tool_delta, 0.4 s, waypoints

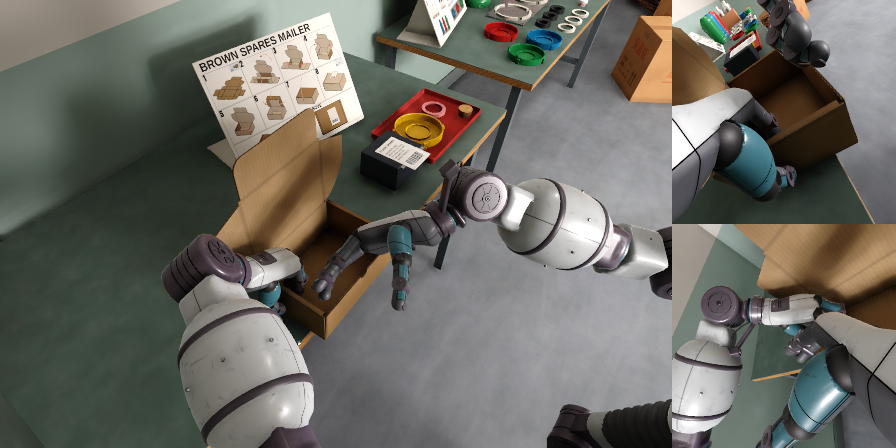R 34 574 386, -41 20 -89, -80 40 45, 119, tips 22 -14 152, 30 130 153, 6 130 155. L -101 725 466, 3 100 3, -57 4 -82, 13, tips 23 -44 151, 30 -77 153, 6 -78 153. Base. Camera 1540, 0 74 68, 100 0 0

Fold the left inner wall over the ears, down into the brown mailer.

R506533537497516511499t500500501i500499500m500500500 L500500501500500500488t502479492i500511496m500509497 B500500500
